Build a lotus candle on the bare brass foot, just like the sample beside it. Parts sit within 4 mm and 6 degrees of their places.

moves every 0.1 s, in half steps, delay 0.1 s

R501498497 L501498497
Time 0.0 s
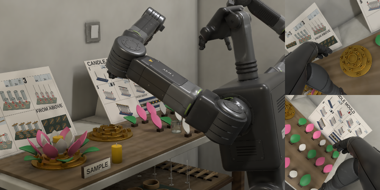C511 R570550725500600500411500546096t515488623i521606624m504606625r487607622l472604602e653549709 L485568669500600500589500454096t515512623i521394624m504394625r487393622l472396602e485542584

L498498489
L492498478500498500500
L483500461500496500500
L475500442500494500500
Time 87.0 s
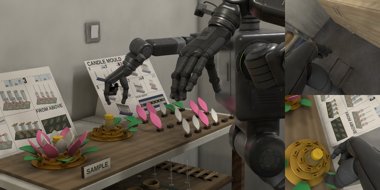C511 R471596697500600498403499477024t515520625i515573625m506544574r490540566l479539560e558548746 L526551499500600500582500557096t515512623i521394624m504394625r487393622l472396602e616526484

R519504591502438499500
R517508588501438497500
R516514584499440498500
R514528566500452500500
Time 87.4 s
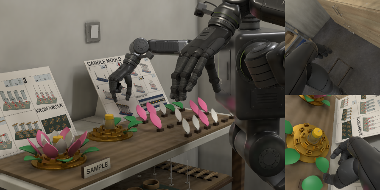C511 R475597715502600498421500439024t515520625i515573625m506544574r490540566l479539560e567553746 L526551499500600500582500557096t515512623i521394624m504394625r487393622l472396602e616526484

R509540548500464500500
R504548527502480499500
R502552511502492499500
R501548502
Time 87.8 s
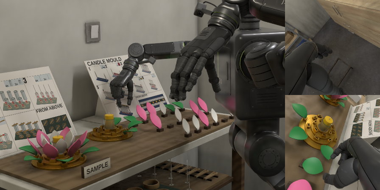C511 R477606724502600498436500423024t515520625i515573625m506544574r490540566l479539560e565551746 L526551499500600500582500557096t515512623i521394624m504394625r487393622l472396602e616526484

R499536498
R499522498
R499508498500500500500
hold
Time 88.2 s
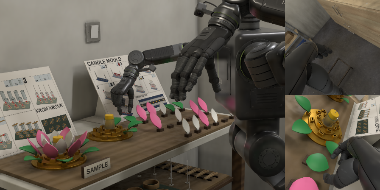C511 R478613724502600498436500423024t515520625i515573625m506544574r490540566l479539560e565551746 L526551499500600500582500557096t515512623i521394624m504394625r487393622l472396602e616526484

hold
hold
hold
R495498496
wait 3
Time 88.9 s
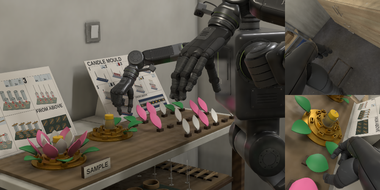C511 R477612724502600498436500423024t515520625i515573625m506544574r490540566l479539560e564551746 L526551499500600500582500557096t515512623i521394624m504394625r487393622l472396602e616526484

R499506498
R499512498
R499520498501500502500
R499526498
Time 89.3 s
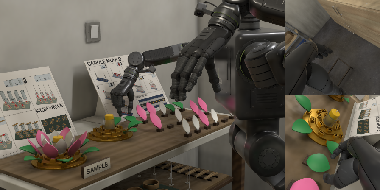C511 R477614724502600498436500423024t515520625i515573625m506544574r490540566l479539560e564551746 L526551499500600500582500557096t515512623i521394624m504394625r487393622l472396602e616526484

R501530497
R504530495
R511524488
R517526483i500504501
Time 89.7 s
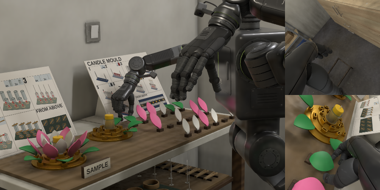C511 R479620723501600498436499423023t515520625i515571625m506544574r490540566l479539560e564550746 L526551499500600500582500557096t515512623i521394624m504394625r487393622l472396602e616526484

R515510483
R516504484
R510500490
hold
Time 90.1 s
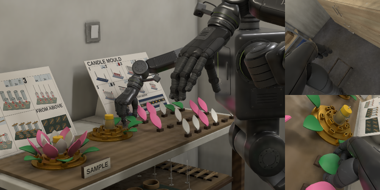C511 R482622720502600498436500423024t515520625i515574626m506544574r490540566l479539560e567552747 L526551499500600500582500557096t515512623i521394624m504394625r487393622l472396602e616526484

hold
Rt500504500i500496500
Rt500506500i500493500
Rt500506500i500493500
Rt499500500
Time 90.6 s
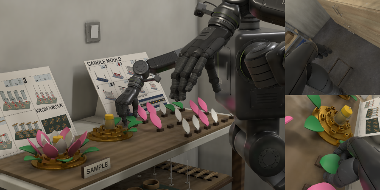C511 R482622720502600498436500423019t515523625i516571626m506544574r490540566l479539560e567552747 L526551499500600500582500557096t515512623i521394624m504394625r487393622l472396602e616526484

Rt500504499i500494498m500500499r500500499l500500499
Rt501508498i501492497m500500497r500500497l500500497
Rt501509498i501493498l501500497
R497496499m500500497r500500497
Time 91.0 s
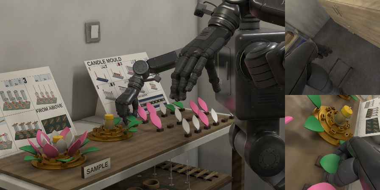C511 R482622720502600498436500423016t515524624i516567625m506544573r490540565l479539558e567552747 L526551499500600500582500557096t515512623i521394624m504394625r487393622l472396602e616526484

R497494499t500506499m500500497r500500497l501501498
R497490499i500494499m500500497r500500497l500500498
R499486498
R499476498m500500497r500501497l500500498
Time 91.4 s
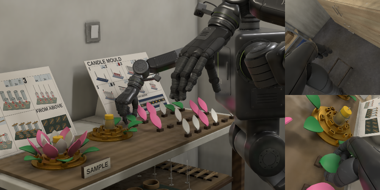C511 R482621720501600498436500423015t515526624i516567625m506544569r490540561l479540555e567552747 L526551499500600500582500557096t515512623i521394624m504394625r487393622l472396602e616526484

R499468498
R497456499m500500497l500501498
R497448499
R499442498r499501499l500501499
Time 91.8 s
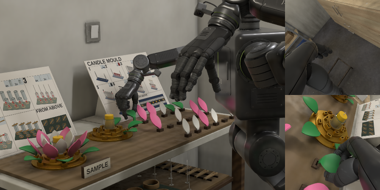C511 R482615720501600498436500423015t515526624i515567625m507544566r491541558l479540553e569552746 L526551499500600500582500557096t515512623i521394624m504394625r487393622l472396602e616526484

R499442498
R497448499
R497458499
R497474499
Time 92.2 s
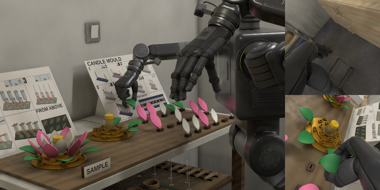C511 R482604720501600498436500423015t515526624i515567625m507544565r490542558l478541552e571553746 L526551499500600500582500557096t515512623i521394624m504394625r487393622l472396602e616526484

hold
hold
hold
R488500494
R474500487500498500500
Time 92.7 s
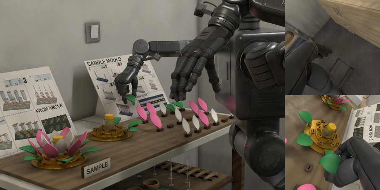C511 R482600720501600498436500423015t515526624i515567625m507544565r490542558l478541552e570552746 L526551499500600500582500557096t515512623i521394624m504394625r487393622l472396602e616526484

R454498476
R434498468501498502500
R414498457499498503500
R404498452
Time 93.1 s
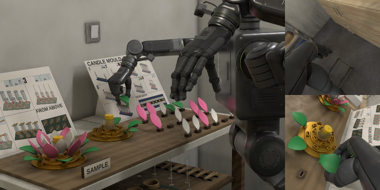C511 R474600716501600498437499422015t515526624i515567625m507544565r490542558l478541552e561548746 L526551499500600500582500557096t515512623i521394624m504394625r487393622l472396602e616526484

R400500450499500503500
R403502450498498504500
R417512457
R436524467
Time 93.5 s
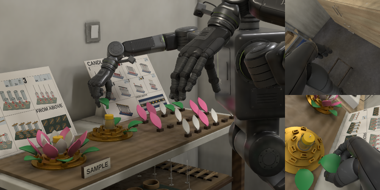C511 R454601706500600497438498421015t515526624i515567625m507544565r490542558l478541552e541541742 L526551499500600500582500557096t515512623i521394624m504394625r487393622l472396602e616526484

R459538480
R478548489
R491550497499500503500
R497546499
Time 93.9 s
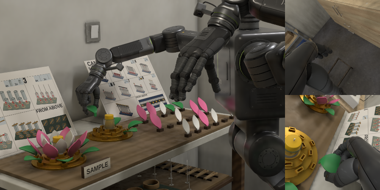C511 R444608701500600497439497421015t515526624i515567625m507544565r490542558l478541552e530542737 L526551499500600500582500557096t515512623i521394624m504394625r487393622l472396602e616526484

R500536500
R500524500
R498512501
hold
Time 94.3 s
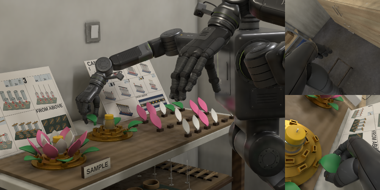C511 R444616701499600497439497421015t515526624i515567625m507544565r490542558l478541552e529545737 L526551499500600500582500557096t515512623i521394624m504394625r487393622l472396602e616526484

hold
R499498498
hold
R498502501502502499500
R498506501502506499500
R498506501503508501500
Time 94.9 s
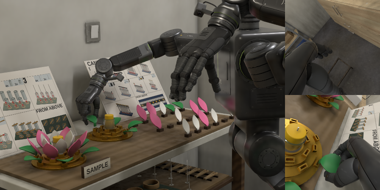C511 R444617701499600497438497421015t515526624i515567625m507544565r490542558l478541552e529545736 L526551499500600500582500557096t515512623i521394624m504394625r487393622l472396602e616526484

R498506501
R500506500500502500500
hold
R501502497
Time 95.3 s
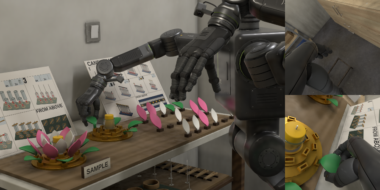C511 R444618701498600498435498424015t515526624i515567625m507544565r490542558l478541552e529545737 L526551499500600500582500557096t515512623i521394624m504394625r487393622l472396602e616526484

R501502497
R501504497
R499506498
R499506498
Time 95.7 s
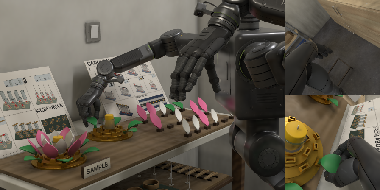C511 R444618701498600498435497424015t515526624i515567625m507544565r490542558l478541552e529545737 L526551499500600500582500557096t515512623i521394624m504394625r487393622l472396602e616526484

hold
hold
R501500497
R501496497
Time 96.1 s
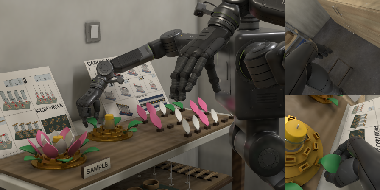C511 R444619701498600498435497424015t514526624i515567625m507544565r490542558l478541552e529545737 L526551499500600500582500557096t515512623i521394624m504394625r487393622l472396602e616526484

R501492497
R500488500
hold
hold
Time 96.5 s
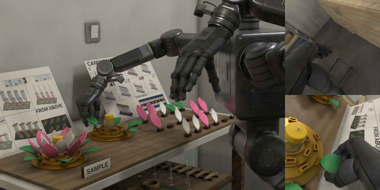C511 R444618701499600498435498424015t515525624i515567625m507544565r490542558l478541552e529545737 L526551499500600500582500557096t515512623i521394624m504394625r487393622l472396602e616526484

hold
R496500501
hold
R496504501
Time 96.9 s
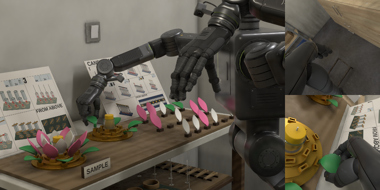C511 R444617701499600498435497424015t515525624i515567625m507544565r490542558l478541552e529545737 L526551499500600500582500557096t515512623i521394624m504394625r487393622l472396602e616526484

R497504499
R499504498
R502502499
R502504499
